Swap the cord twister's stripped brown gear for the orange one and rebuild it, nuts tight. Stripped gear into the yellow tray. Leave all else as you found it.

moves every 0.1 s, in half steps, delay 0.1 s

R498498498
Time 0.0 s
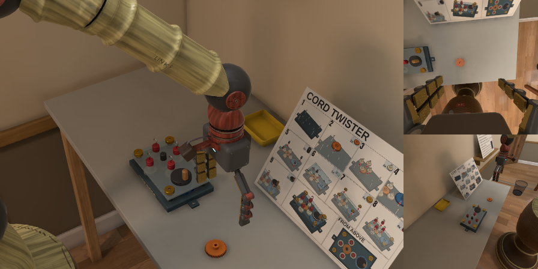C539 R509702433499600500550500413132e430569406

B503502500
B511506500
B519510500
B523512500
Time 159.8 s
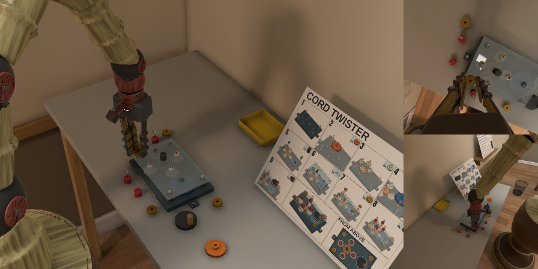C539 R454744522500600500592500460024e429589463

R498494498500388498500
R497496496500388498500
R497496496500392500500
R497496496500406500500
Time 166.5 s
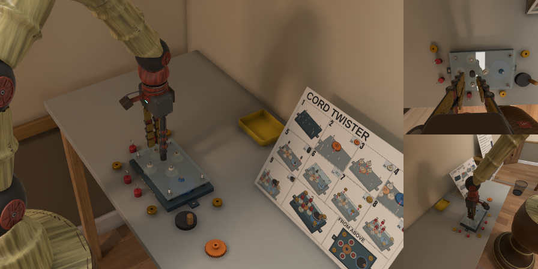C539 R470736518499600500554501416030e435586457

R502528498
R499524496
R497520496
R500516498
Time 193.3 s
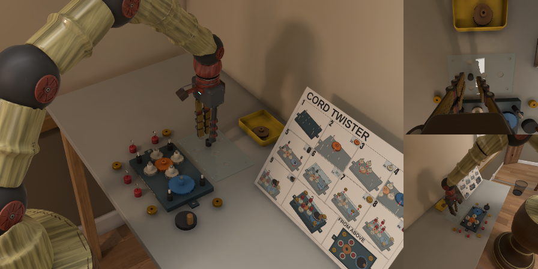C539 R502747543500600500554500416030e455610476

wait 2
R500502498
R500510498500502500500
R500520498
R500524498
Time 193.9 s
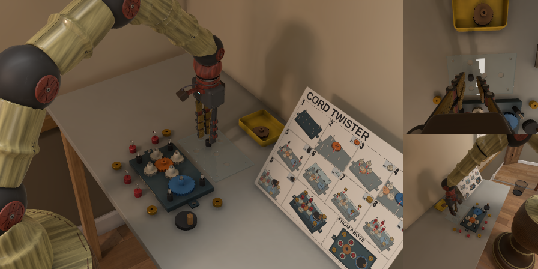C539 R502749543500600500553500415030e455611477

R497522496
R497512496
R500502498
R500498498
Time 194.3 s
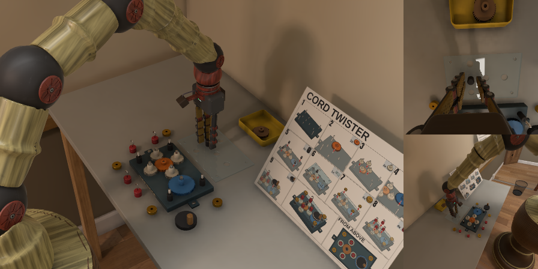C539 R502754543500600500553500415030e456614478

hold
R499496496502500500470
hold
hold
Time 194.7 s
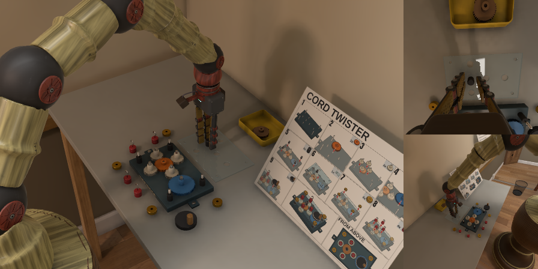C539 R502754543500600500553500415030e456614478

R498496498
Re510506515
hold
hold
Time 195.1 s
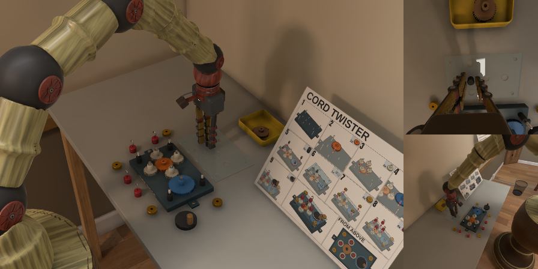C539 R502754543500600500553500415020e456614478

hold
hold
hold
R499486496
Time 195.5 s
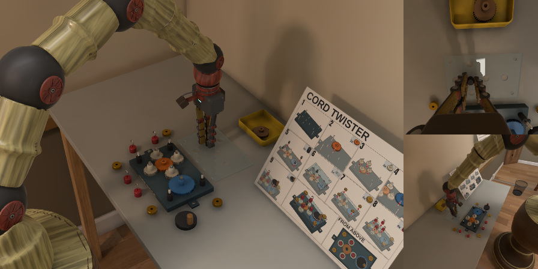C539 R502754543500600500553500415016e456613478

R499474496500500500500
R500454498
R497438496
R491436491
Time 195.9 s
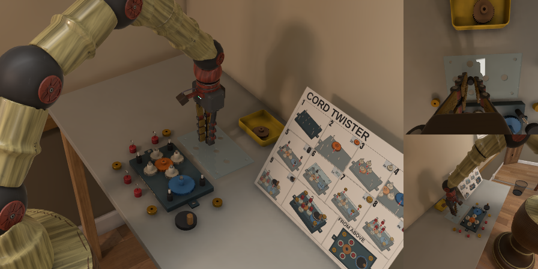C539 R502750543500600500553500415016e455611477

R479444483
R459454465
R440460450
R427466438
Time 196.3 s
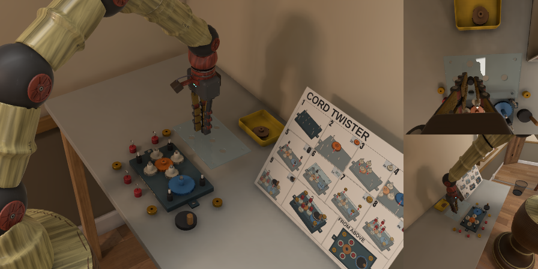C539 R498738540500600501553500415016e450601471

R422470432
R422472434
R427476440
R438482450498498502500
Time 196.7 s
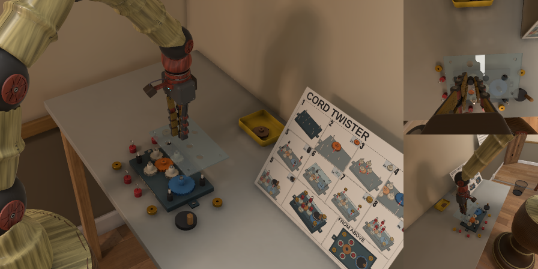C539 R481732526501600501553501415016e440589461

R452492460
R472506476
R488520488
R497520496
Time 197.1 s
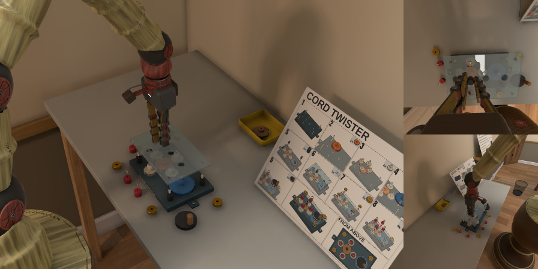C539 R471731518500600501554501416016e435584455

R500516498
R500512498
R499510496
R499506496
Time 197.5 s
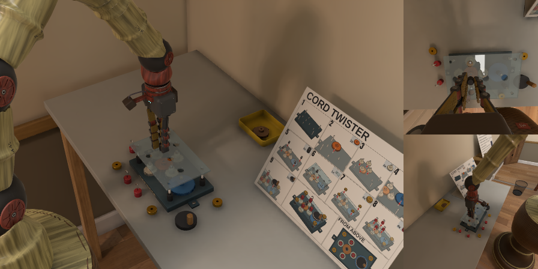C539 R471736518500600500554500416016e436587458

R500502498
hold
hold
R499496496
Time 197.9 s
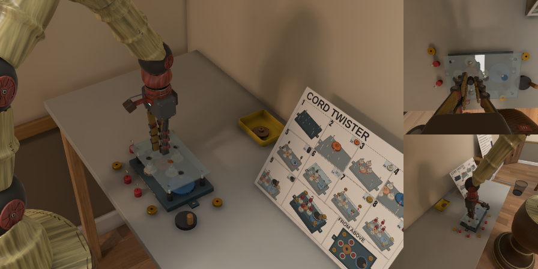C539 R471738518500600500554500416016e436588459

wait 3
R500498498
R498502498
R497504496
R499504496
R500504498
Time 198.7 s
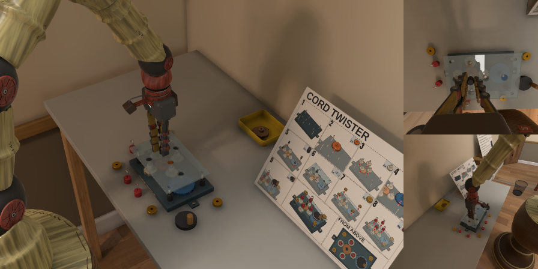C539 R471739518500600500554500416016e437588459

R500506498
hold
hold
hold
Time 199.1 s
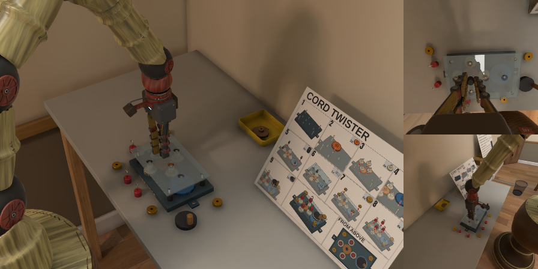C539 R471741518500600500554500416016e437589460

hold
R500500498
R500506498
R499510496
R499510496
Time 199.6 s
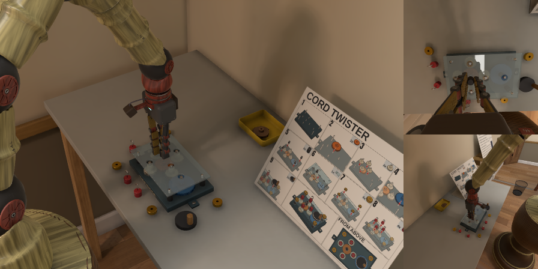C539 R471742518500600500554500416016e437590460

R500508498
R500506498
hold
hold
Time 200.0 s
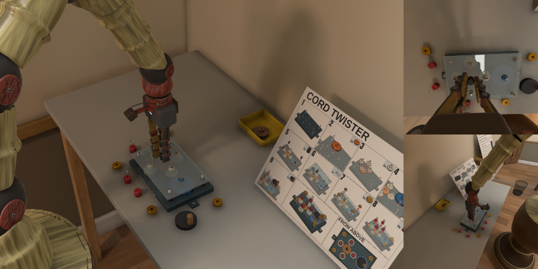C539 R471744518500600500554500416016e438591462

R497498496500500500514
hold
hold
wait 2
R500496498
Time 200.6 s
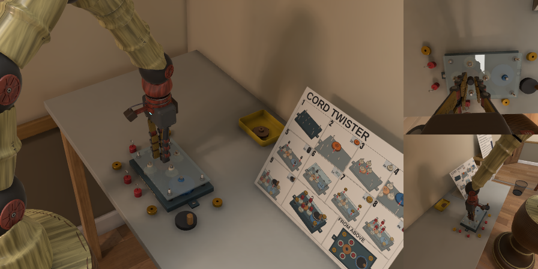C539 R471744518500600500554500416021e438591462

hold
hold
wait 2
R500488498
R499476496
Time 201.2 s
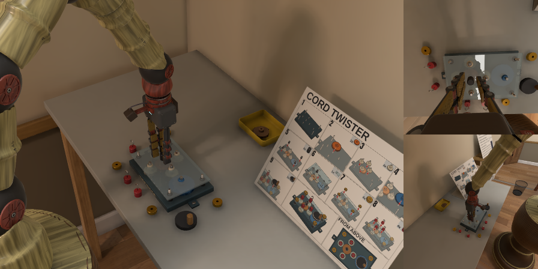C539 R471744518500600500554500416030e438591462

R499464492
R496460482500500500506
R493470463
R492482441
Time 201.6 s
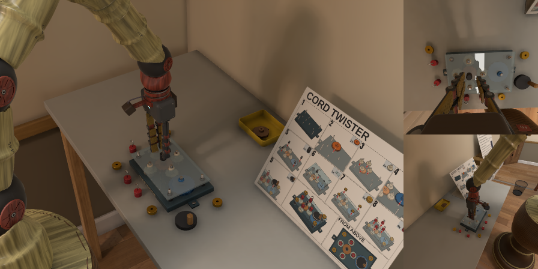C539 R470737516500600500554500416030e436587458

R488498417
R486504403
R483510395
R484510399
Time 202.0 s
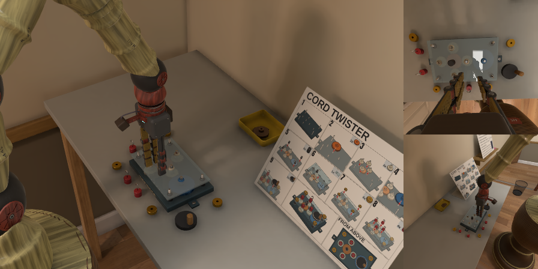C539 R468738498500600501554501416036e434582449

R485514411
R490516427
R491524451
R496528474
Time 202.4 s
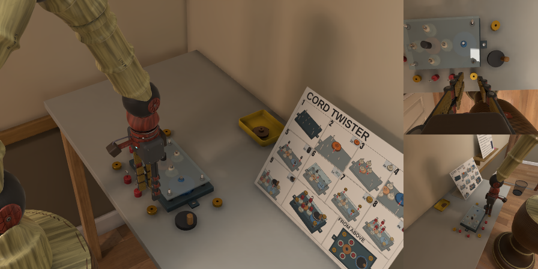C539 R465741480500600501554501416036e433580440

R499528492
R499526496
R500520498
R497514496
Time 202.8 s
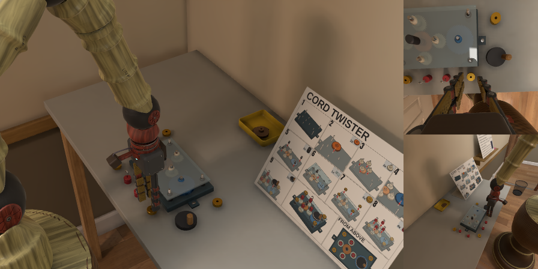C539 R465748479500600500554500416036e436583443

hold
R500500498
R500498498
hold
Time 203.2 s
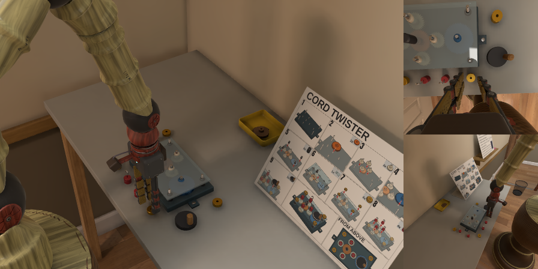C539 R465750479500600500554500416036e437585445

hold
R499506496
R499516496
R500522498
R500518500
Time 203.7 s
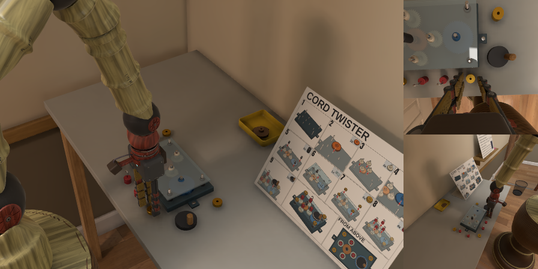C539 R465752478500600500554500416036e438586446

R500510498
hold
hold
R500496498500500500464
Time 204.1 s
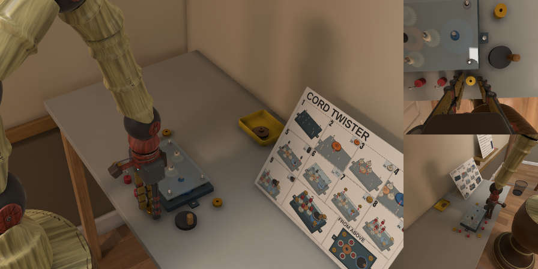C539 R465755478500600500554500416036e440588448

hold
hold
hold
hold
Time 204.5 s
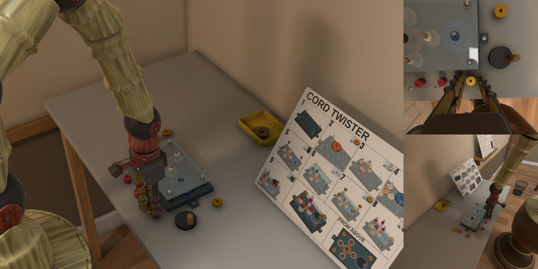C539 R465755479500600500554500416035e440588448

hold
hold
hold
hold
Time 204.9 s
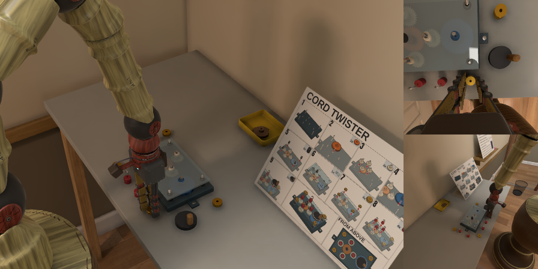C539 R465755479500600500554500416024e440588448

hold
R498492498500490500500
R498486498500476498500
R500480498500468498500
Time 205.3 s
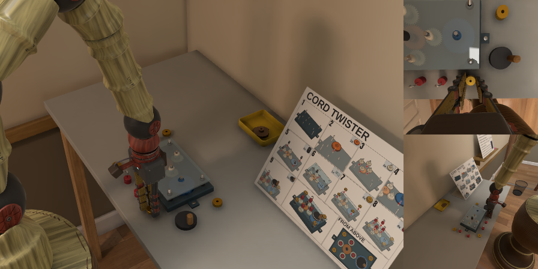C539 R465754479500600500558500419024e440588448

R500476498500464500500
R500472498500462500500
R500468498500462500500
R502466498500462500500
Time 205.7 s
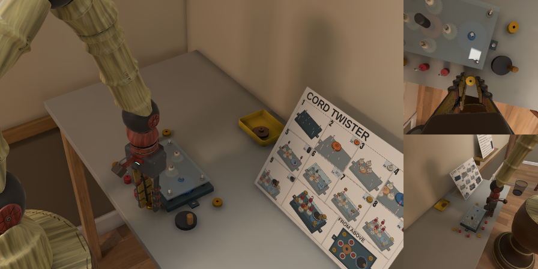C539 R465749479500600500578500438024e437585445

R506468501500460500500
R511470505500460500500
R515470508500462500500
R520470511500462500500
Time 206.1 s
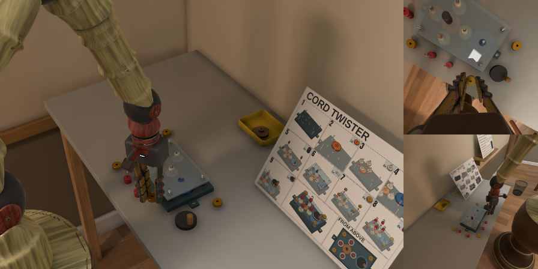C539 R466743480500600500593500463024e435581441

R526468514500462500500
R528470514500462500500
R526472512500462498500
R522476513500462498500
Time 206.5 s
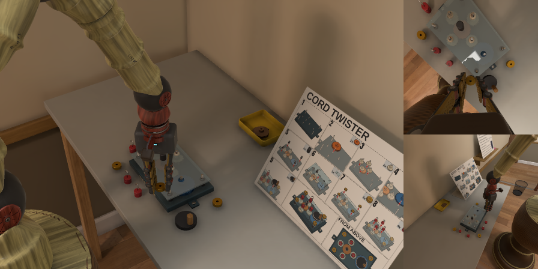C539 R472737483499600500600501491024e435580440

R518478510500462500500
R513488506500462500500
R508496503500462498500
R504502499500460498500
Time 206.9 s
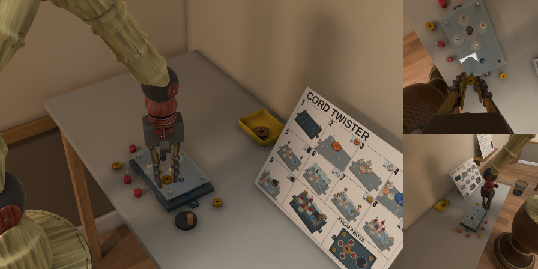C539 R476734485500600500598500520024e435579439

R502502500500460500500
R502504498500462500500
R500506498500462500500
R500506498502462500500
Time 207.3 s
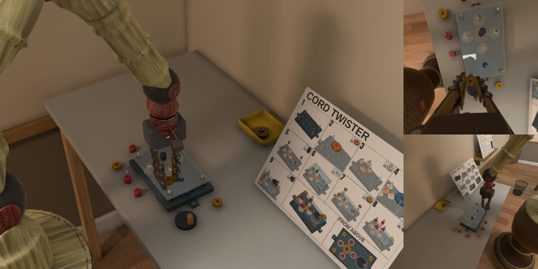C539 R476736486500600500588500547024e436580441

R500506498502462500500
R499504496500466498500
R500504498500474498500
R498504498500486500500
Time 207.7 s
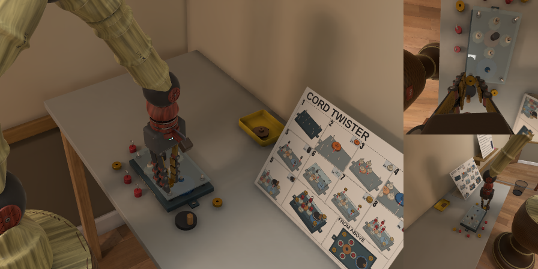C539 R476738486500600500573500569024e437581442

R498504498
R499500496500498500500
R499498496
hold
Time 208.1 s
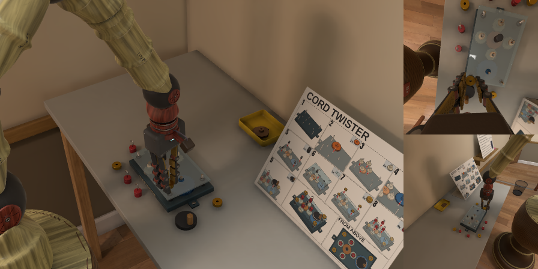C539 R476739486500600500569500572024e438581442

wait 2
R500500498
R500502498
R500504498
R500504498
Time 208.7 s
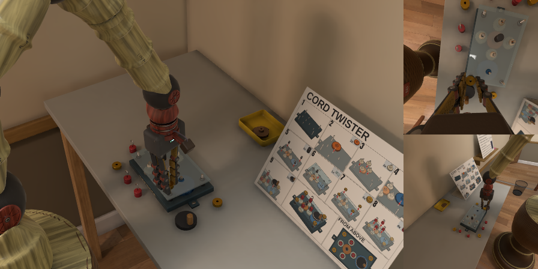C539 R476740486500600500569500572024e438582443

R500506498
R500506498
R500504498
hold
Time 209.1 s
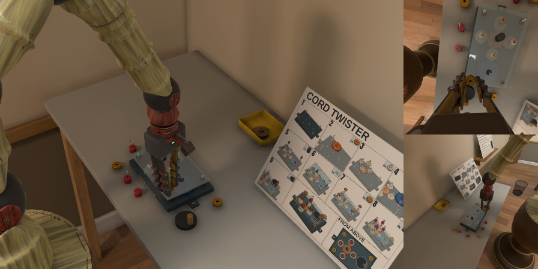C539 R476741486500600500569500572024e439583444

hold
hold
R499500496
R500504498
R500506498
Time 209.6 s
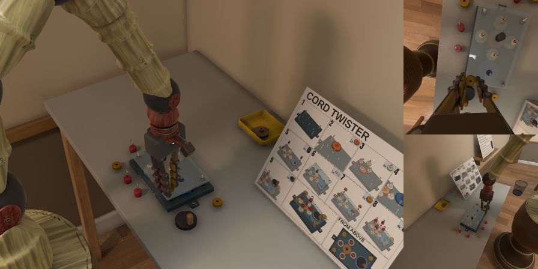C539 R476742486500600500569500572024e439583444

R498506498
R497502496
hold
hold
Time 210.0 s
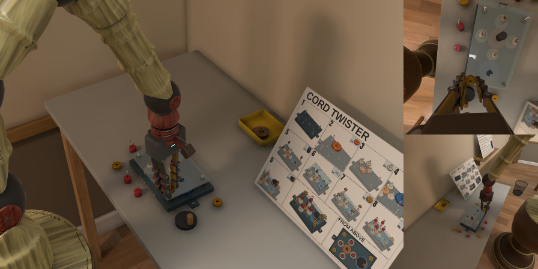C539 R476743486500600500569500572024e440584445

R497500496502528500500
R497500496502560500500
R497500496502584502500
R497500496502598502500
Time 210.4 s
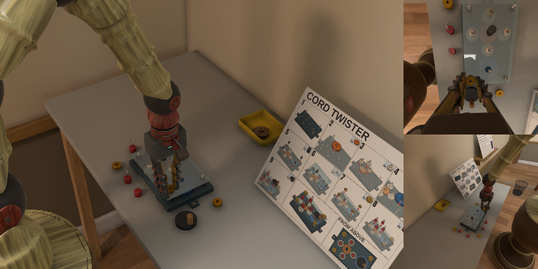C539 R476743486500600500587500550024e440584445

R498500498500604502500
R498500498500606502500
R498500498502606502500
R498500498502606502500
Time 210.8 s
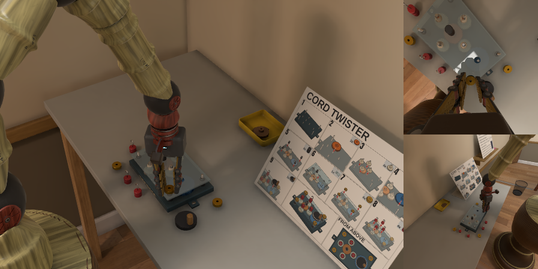C539 R476743486500600500597500476024e440584445

R498500498502606502500
R498500498502606502500
R498500498502606502500
R498500498502606502500
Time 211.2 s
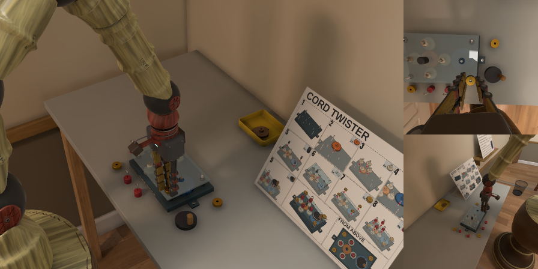C539 R476743486500600500552499415024e440584445

R498500498502606502500
R498498498502608502500
R498498498502608502500
R498498498502606500500
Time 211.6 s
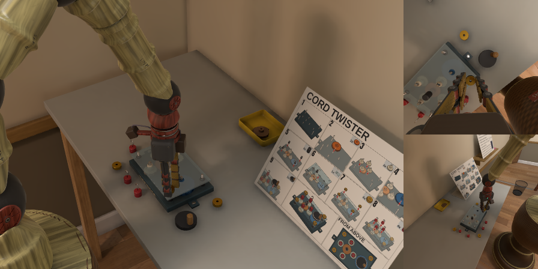C539 R476743486500600499476499403024e440584445

R498498498502606500500
R500498498502606500500
R500498498502606500500
R499498496502606500500
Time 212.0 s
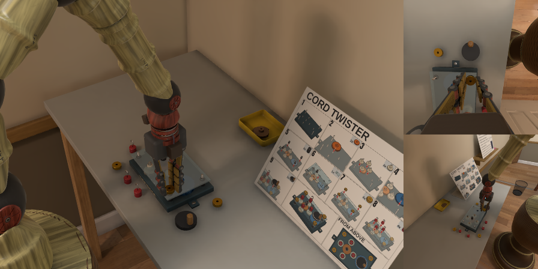C539 R476743486500600499414499448024e440584445

R499498496502604500500
R499498496502602500500
R499498496502590500500
R499498496502572500510
